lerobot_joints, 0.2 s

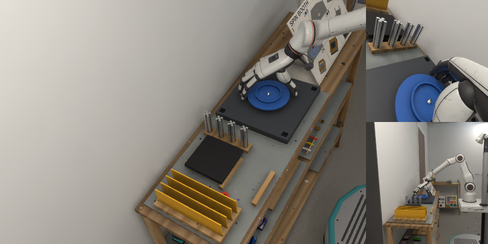R joints 6 13 112 37 39 -80, 635 52 64, -2 6 -100, 86 51 2, 136, tips 21 -29 167, 30 162 168, 6 164 169, -18 163 165, -39 157 139. Torso joints 455. Base. Camera 158 1031 1159, 47 -48 -74, -81 -57 -15
{"j1.pos": 6.0, "j2.pos": 12.8, "j3.pos": 111.7, "j4.pos": 36.5, "j5.pos": 39.4, "j6.pos": -80.1, "grip.pos": 100, "thumb_x.pos": 21.0, "thumb_y.pos": -29.0, "thumb_z.pos": 166.9, "index_x.pos": 30.2, "index_y.pos": 162.5, "index_z.pos": 167.8, "middle_x.pos": 5.6, "middle_y.pos": 163.6, "middle_z.pos": 169.1, "ring_x.pos": -17.8, "ring_y.pos": 163.4, "ring_z.pos": 164.6, "little_x.pos": -38.7, "little_y.pos": 156.6, "little_z.pos": 139.2, "t1.pos": 455.0, "forward.pos": 0.0, "left.pos": 0.0, "turn_left.pos": 0.0}

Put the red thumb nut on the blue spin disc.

{"j1.pos": 6.1, "j2.pos": 11.2, "j3.pos": 110.4, "j4.pos": 32.9, "j5.pos": 41.9, "j6.pos": -77.2, "grip.pos": 100, "thumb_x.pos": 21.2, "thumb_y.pos": -29.3, "thumb_z.pos": 166.8, "index_x.pos": 30.2, "index_y.pos": 162.4, "index_z.pos": 167.9, "middle_x.pos": 5.7, "middle_y.pos": 163.6, "middle_z.pos": 169.2, "ring_x.pos": -17.7, "ring_y.pos": 164.0, "ring_z.pos": 164.3, "little_x.pos": -39.8, "little_y.pos": 160.7, "little_z.pos": 136.6, "t1.pos": 455.0, "forward.pos": 0.1, "left.pos": 0.0, "turn_left.pos": 0.0}
